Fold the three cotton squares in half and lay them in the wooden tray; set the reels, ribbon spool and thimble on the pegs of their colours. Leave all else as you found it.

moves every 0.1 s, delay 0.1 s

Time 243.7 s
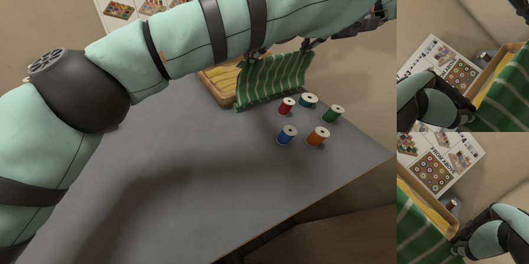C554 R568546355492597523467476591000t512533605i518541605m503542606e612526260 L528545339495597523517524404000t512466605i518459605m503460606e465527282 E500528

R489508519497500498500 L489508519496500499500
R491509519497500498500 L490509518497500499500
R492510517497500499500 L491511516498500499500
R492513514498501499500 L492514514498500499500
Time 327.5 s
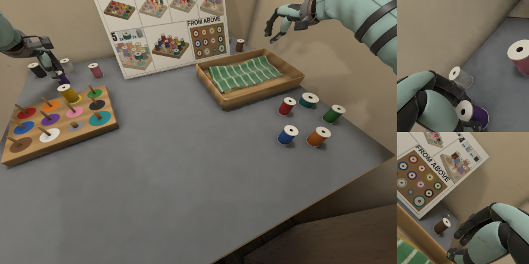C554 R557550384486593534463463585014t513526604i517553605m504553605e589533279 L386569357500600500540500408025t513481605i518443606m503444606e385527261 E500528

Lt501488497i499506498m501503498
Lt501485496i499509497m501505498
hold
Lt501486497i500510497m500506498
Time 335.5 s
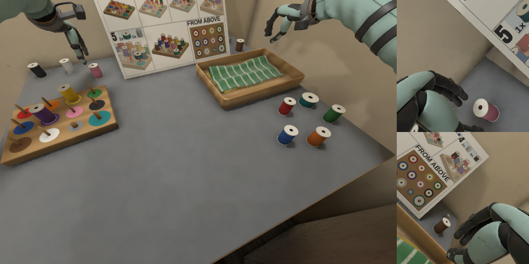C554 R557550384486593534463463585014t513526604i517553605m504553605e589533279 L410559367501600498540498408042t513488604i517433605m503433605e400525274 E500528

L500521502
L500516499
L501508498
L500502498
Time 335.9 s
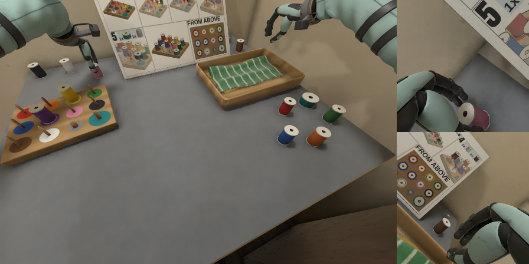C554 R557550384486593534463463585014t513526604i517553605m504553605e589533279 L411568369500600499540499408042t513488604i517433605m503433605e400529275 E500528

hold
hold
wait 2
Lt500495500i500505500m501505500
hold
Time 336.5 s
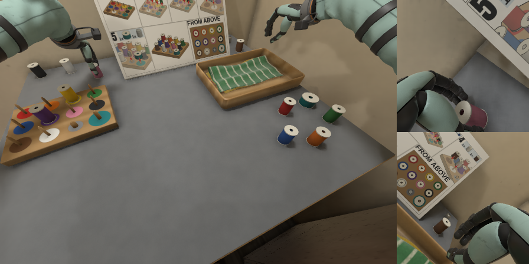C554 R557550384486593534463463585014t513526604i517553605m504553605e589533279 L410569369500600500540500408041t513487605i517434605m503434605e400529275 E500528

Lt500495500i500505500m500505500
Lt500496500i500505500m500505500
Lt500496500i500505500m500505500
Lt500496500i500505500m500505500
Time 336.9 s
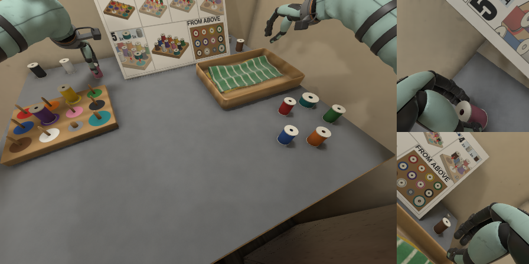C554 R557550384486593534463463585014t513526604i517553605m504553605e589533279 L410569369500600500540500408028t513482605i517441605m504441605e400529275 E500528

Lt500496500i500505500m500505500
Lt500501500i500505500m500500499
Lt500498500i500501500m500501500
Lt500492498i500503499m500502499
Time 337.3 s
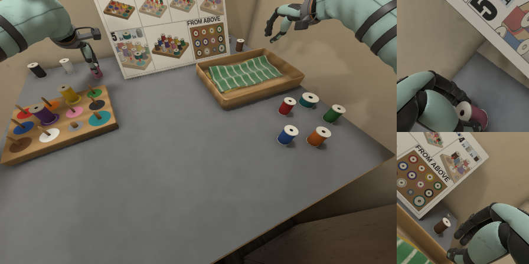C554 R557550384486593534463463585014t513526604i517553605m504553605e589533279 L410569369500600500540500408026t513482605i517445606m503443605e400529275 E500528

Lt501486497i500505498m500505499
Lt501489497
hold
Lt500490498i500506499
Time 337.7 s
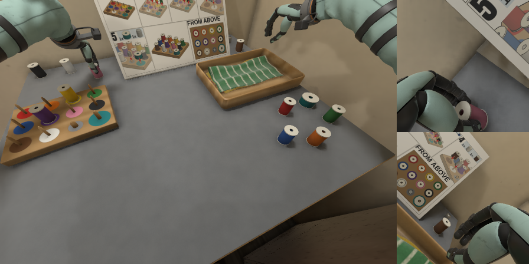C554 R557550384486593534463463585014t513526604i517553605m504553605e589533279 L410569369500600500540500408023t513480604i518444605m503443605e400529275 E500528

hold
hold
L501488497
L501476496
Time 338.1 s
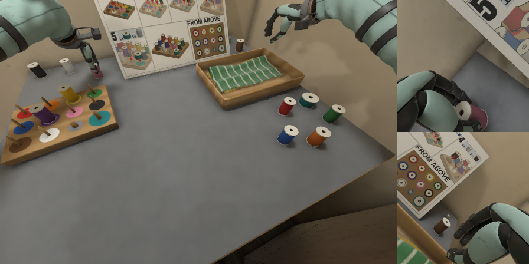C554 R557550384486593534463463585014t513526604i517553605m504553605e589533279 L410568369500600500540500408023t513480604i518445605m503443606e400529275 E500528

L501466490e502484497
L502461483
L503467474
L504478467t501488497i499507498m500506498
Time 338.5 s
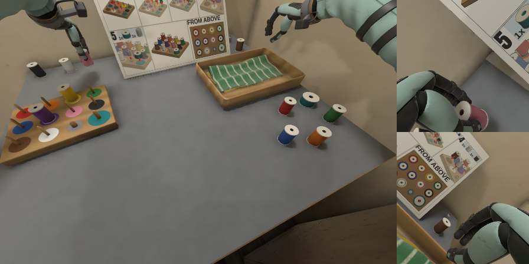C554 R557550384485593534463463585014t513526604i517553605m504553605e589533279 L411553362500600500540500408023t513480604i518445606m503443606e396520270 E500528

L504488462500500500500t501486497i499508498
L505495459
L505497456499500500500
L506498453i500508497
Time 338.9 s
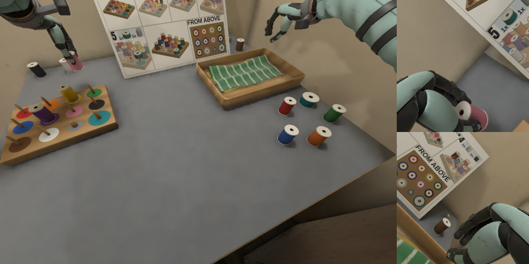C554 R557550384485593534463463585014t513526604i517553605m504553605e589533279 L413550345499600501540501408023t513479605i517445606m503443605e385517258 E500528

L506498453499500500500m501506498
L505499455
L505502461
L504506469
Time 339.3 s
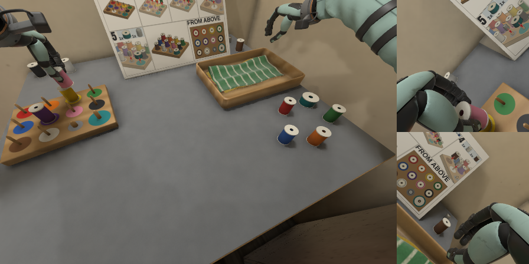C554 R557550384485593534463463585014t513526604i517553605m504553605e589533279 L416550326499600502540502408023t513479605i518445605m504443605e377516246 E500528

L503508478
L502507485
L501503491
L501500496
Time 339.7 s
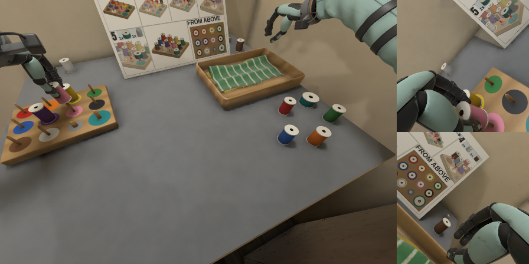C554 R557550384486593534463463585014t513526604i517553605m504553605e589533279 L416553320499600501540501408023t513479605i518445605m504443605e375517242 E500528

hold
hold
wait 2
L500499499499500501500
L500501501498500502500
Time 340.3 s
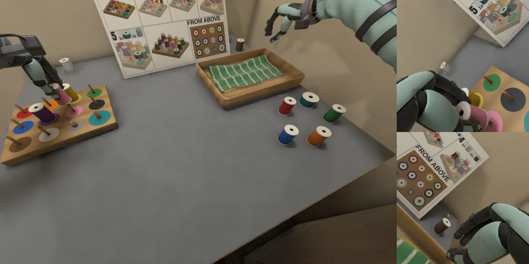C554 R557550384486593534463463585014t513526604i517553605m504553605e589533279 L416554319499600500540500408023t513479605i518445605m504443605e375517242 E500528

L500502501498500502500
L500503500
L500503499
L501503498
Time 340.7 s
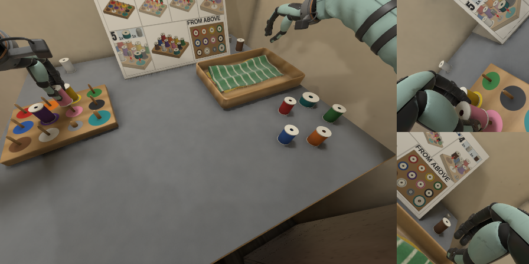C554 R557550384486593534463463585014t513526604i517553605m504553605e589533279 L416556320497600498540499408023t513479605i518445605m504443605e376517243 E500528

L500503498
L500503499
L501503499
L501504499
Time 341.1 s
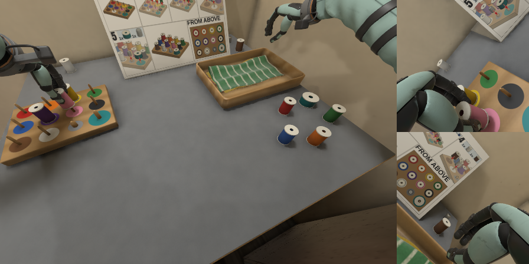C554 R557550384486593534463463585014t513526604i517553605m504553605e589533279 L416558320497600498540499408023t513479605i518445605m504443605e375517243 E500528

L500504499
L500503499
L500503499
L500503499
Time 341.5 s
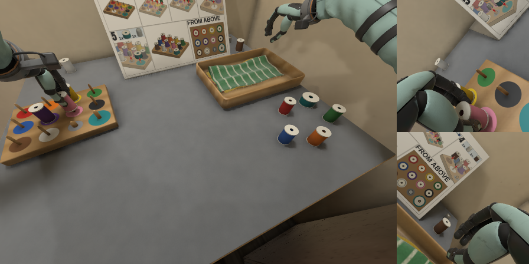C554 R557550384486593534463463585014t513526604i517553605m504553605e589533279 L416560320497600498540499408023t513479605i518445605m504443605e375518244 E500528

L500503499
L501503499
L501503499
L500503499
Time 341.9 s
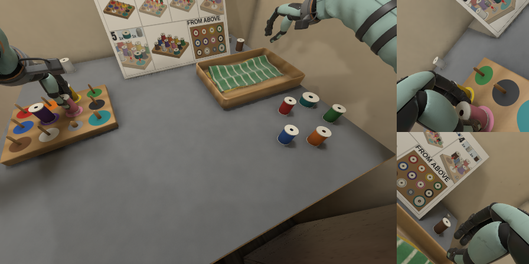C554 R557550384486593534463463585014t513526604i517553605m504553605e589533279 L416562320497600498540499408023t513479605i518445605m504443605e375519244 E500528

L500502498
hold
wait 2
Lt500489497i500505499m500505498
Lt500496500i500502500m500502500
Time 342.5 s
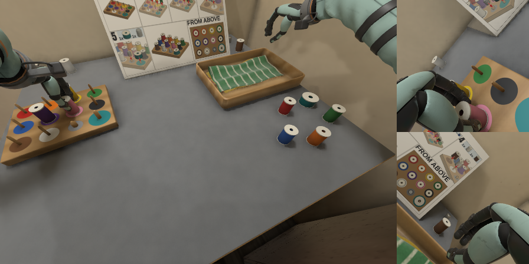C554 R557550384486593534463463585014t513526604i517553605m504553605e589533279 L416563320497600498540499408024t513481605i518444605m504443606e375519244 E500528

Lt500501500i500499500m500499500
Lt500501500i500499500m500499500
Lt500502500i500498500m500498500
Lt500502500i500498500m500497500
Lt500505500i500494500m500494500
Lt500507500i500491500m500491500
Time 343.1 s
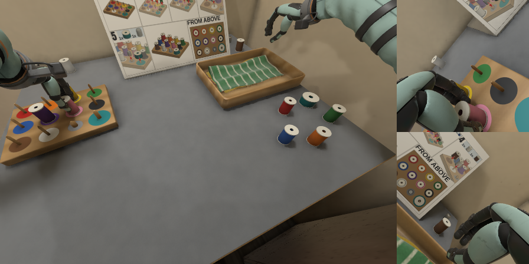C554 R557550384486593534463463585014t513526604i517553605m504553605e589533279 L416563320497600498540499408030t513483605i518441605m503440605e375519243 E500528

Lt500505500m500491500
L500499500m500491500
Lm500492500
Lm500492500
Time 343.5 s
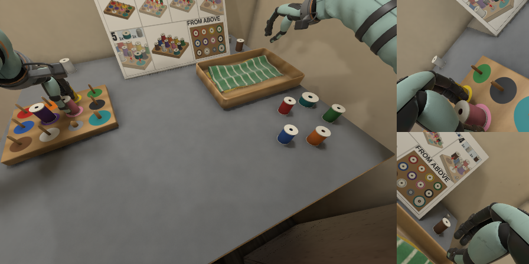C554 R557550384485593534463463585014t513526604i517553605m504553605e589533280 L416563320497600498540500408041t513488605i518434605m503436605e375519244 E500528

Lm500492500
Lm500492500
Lm500492500
hold
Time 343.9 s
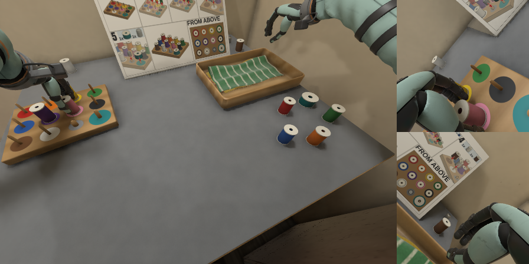C554 R557550384485593534463463585014t513526604i517553605m504553605e588533280 L416563320497600498540500408042t513488605i518434605m503434605e375519244 E500528

Lm500493501
Lm500493501
L499490501e503494502
L498479502e504491502
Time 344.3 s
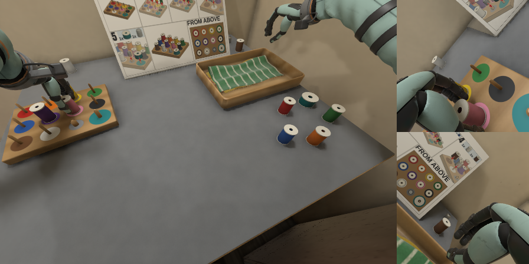C554 R557550384486593534463463585014t513526604i517553605m504553605e589533280 L416562320497600498540500408043t513488605i518434605m503432605e375518244 E500528

L494476505501497497500m500495500e502497502
L489481508502493495500m500501500e502499503
L479487516504490494500m500505500
L470491525505488493500m500506500
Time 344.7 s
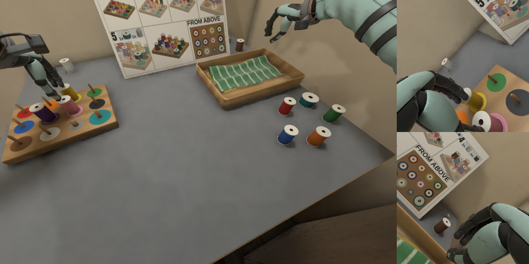C554 R557550384486593534463463585014t513526604i517553605m504553605e589533279 L411554325504600501548499413044t513489605i518434605m503429606e375517243 E500528

L464494529505487492500
L463496530506487493500
L464498530506487494500
L465499529507487495500
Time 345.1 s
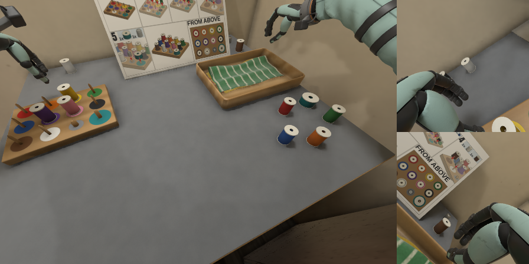C554 R557550384486593534463463585014t513526604i517553605m504553605e589533279 L396553339514598510564498424043t513488605i518434605m503433606e376519246 E500528

L465500528507487496500
L466500528507487496500
L466501528507487496500
L465501528507487497500
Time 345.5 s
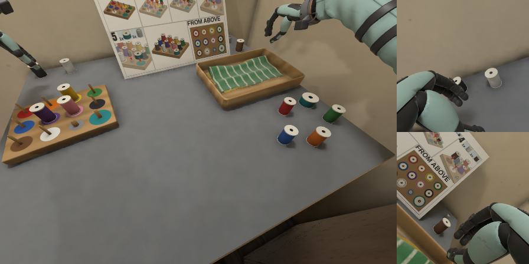C554 R557550384486593534463463585014t513526604i517553605m504553605e589533279 L380554352519596522578499437042t513488605i518434605m503433606e379521253 E500528

L466502527507487497500
L468502526507487496500
L470506525506489497500
L472512524504493499500
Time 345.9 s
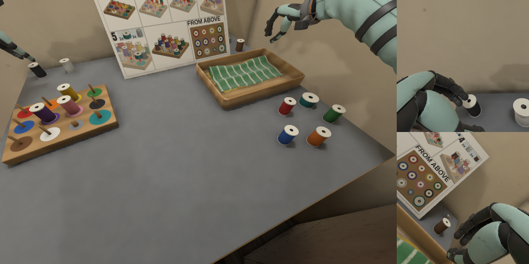C554 R557550384486593534463463585014t513526604i517553605m504553605e589533279 L365556364520592533588498452042t513488605i518434605m503433606e388526264 E500528

L479518518503496500500
L490524508
L497523502
L500519498
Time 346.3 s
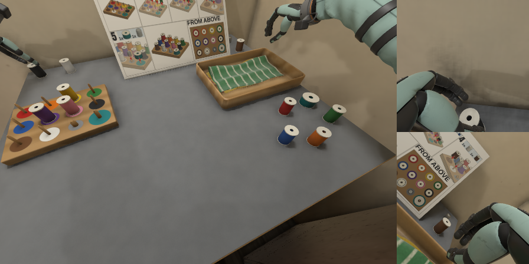C554 R557550384486593534463463585014t513526604i517553605m504553605e589533279 L359564370520592535589498455042t513488605i518434605m503433606e396531272 E500528

L501512497
L502504497
L503500497
hold
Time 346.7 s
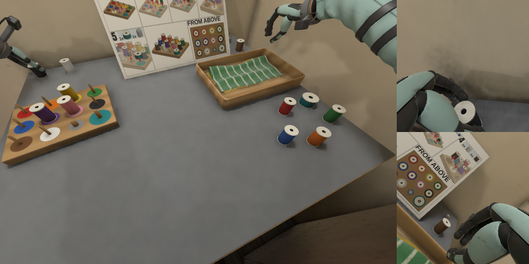C554 R557550384486593534463463585014t513526604i517553605m504553605e589533279 L359569370519591536590499455042t513488605i518434605m503433606e395534272 E500528

hold
hold
L503496494501500501500t500497500i500503500m500503500
L504495491t500495500i500505500m500505500
Li500505500m500505500e496497496
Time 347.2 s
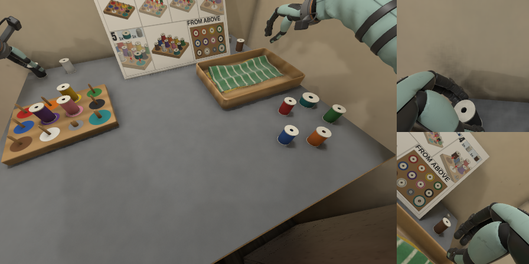C554 R557550384486593534463463585014t513526604i517553605m504553605e589533279 L359569369518591537590500456038t513486605i518436605m503436606e391533269 E500528

Lt500495500i500505500m500505500
Lt500495500i500505500m500506500
Lt500495500i500505500m500506500
Lt500495500i500505500m500506500
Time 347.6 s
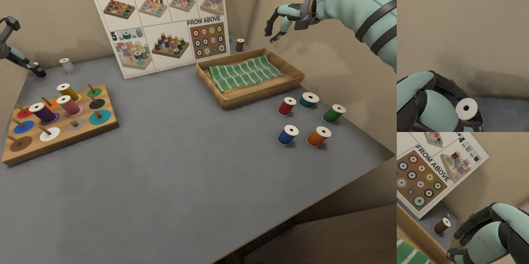C554 R557550384486593534463463585014t513526604i517553605m504553605e589533279 L359569369518591536590500455027t513481605i518442605m503442606e391532268 E500528

Lt500498499i500501500m500501499
Lt500493498i500503499m500502499
Lt500488497i500505498m500503498
Lt501485496i499508498m500505498
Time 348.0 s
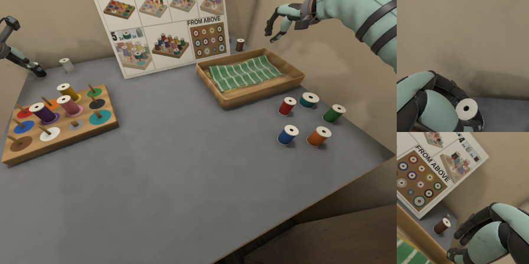C554 R557550384486593534463463585014t513526604i517553605m504553605e589533279 L359569369518591536590500455024t513480604i518443605m503443605e391532269 E500528

hold
hold
Li500508498
Lm501506498
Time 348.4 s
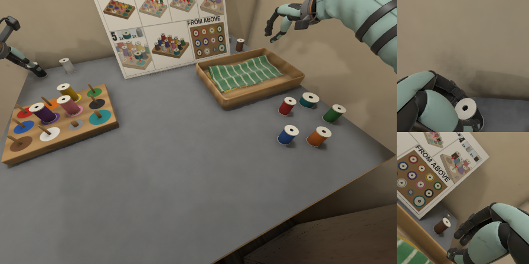C554 R557550384486593534463463585014t513526604i517553605m504553605e589533279 L359569369518591536590500455023t513479604i517443605m503443605e391532269 E500528

L502498496
hold
hold
hold
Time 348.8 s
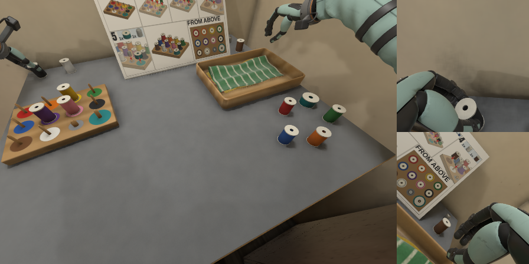C554 R557550384486593534463463585014t513526604i517553605m504553605e589533279 L360569368518591536590500455023t513479604i518443605m504443605e390532268 E500528

L502487497
L504475496
L509465492
L515460489
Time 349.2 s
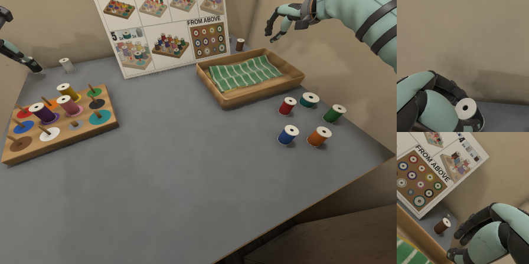C554 R557550384486593534463463585014t513526604i517553605m504553605e589533279 L361560367518591537590500455023t513479604i518443605m504443605e390528266 E500528

L522467485500502500500
L529478481499505501500
L533488478499508501500e485489482
L536494477499510500500
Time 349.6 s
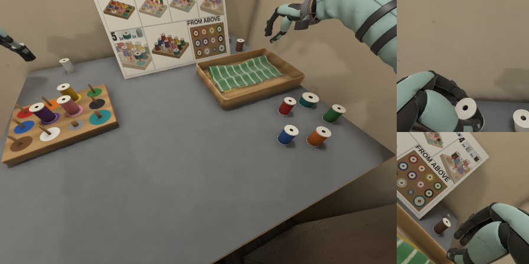C554 R557550384486593534463463585014t513526604i517553605m504553605e589533279 L373550360519592535586501450023t513479604i518443605m504443605e383522257 E500528

L539496476498511500500
L541497475498512501500
L541498475498512501500
L540498475498512500500
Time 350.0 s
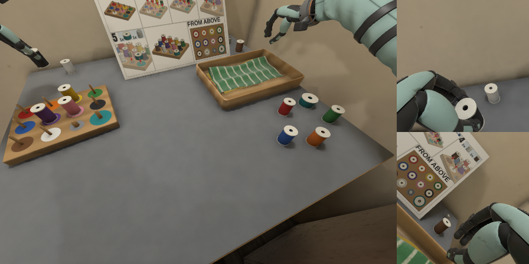C554 R557551384486593534463463585014t513526604i517553605m504553605e589533279 L388550351522593531578502438023t513479604i518443605m504443605e379520251 E500528

L539498475498513499500
L538499475499513499500
L538500475499513499500
L539500475499514500500
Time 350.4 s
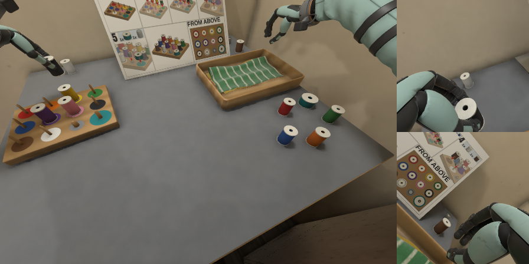C554 R557551384486593534463463585014t513526604i517553605m504553605e589533280 L407550339528593525564502423023t513479604i518443605m504443605e375519243 E500528

L538500476499514500500
L536501477499513499500
L532503479499509499500
L526506483499505499500
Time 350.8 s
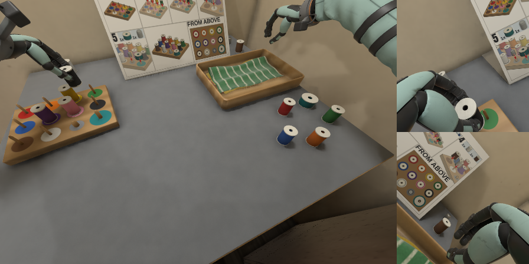C554 R557551384486593534463463585014t513526604i517553605m504553605e589533280 L422551329531593519549502413023t513479604i518443605m504443605e374519241 E500528

L520508487
L514508491
L507504495
hold
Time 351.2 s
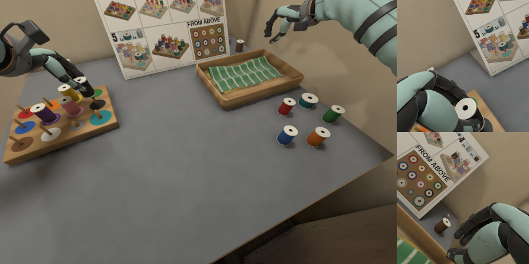C554 R557551384486593534463463585014t513526604i517553605m504553605e589533280 L428554326532593518548501412023t513479604i518443605m504443605e374519241 E500528

hold
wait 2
L500498500
L499498500e502497502
hold
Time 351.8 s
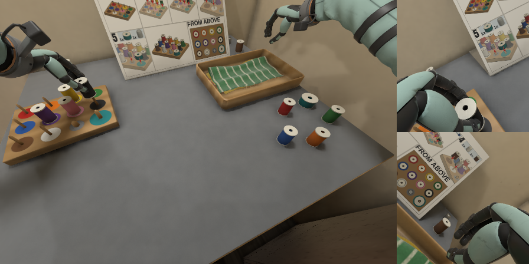C554 R557551384486593534463463585014t513526604i517553605m504553605e589533279 L428554326532593518548500412023t513479604i518443605m504443605e374518241 E500528

L500498499
hold
hold
L500499500501500501500
L500501501503500501500
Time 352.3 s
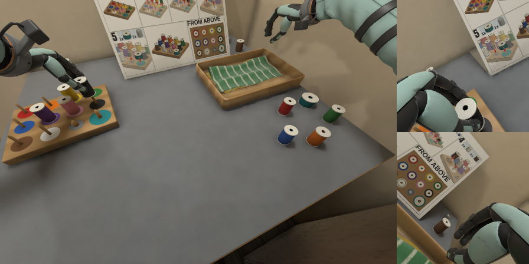C554 R557550384486593534463463585014t513526604i517553605m504553605e589533279 L428554326532593518548501412023t513479604i518443605m504443605e374518241 E500528

L500502501
L500502501502500500500t501488497i499509497
L500503500
L500504499
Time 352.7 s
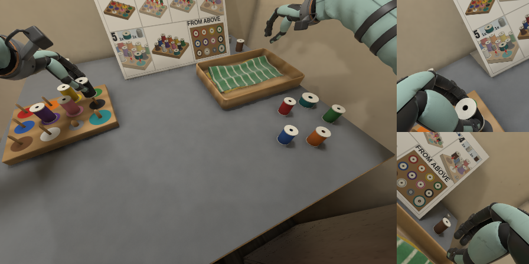C554 R557550384486593534463463585014t513526604i517553605m504553605e589533279 L428555327531593521548504412023t513479604i518443605m504443605e374518241 E500528

L500504498
L500503499t501489498i500507499m500505499
L501503499t500491498i500505499m500504499
L501503499
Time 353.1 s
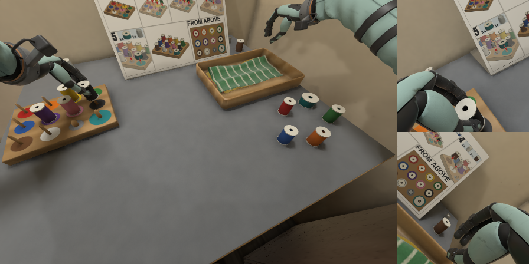C554 R557550384486593534463463585014t513526604i517553605m504553605e589533279 L427558327531593521548504412023t513479604i518444605m504443605e374519241 E500528

L500503499
L500503499
L500503499
L501503499
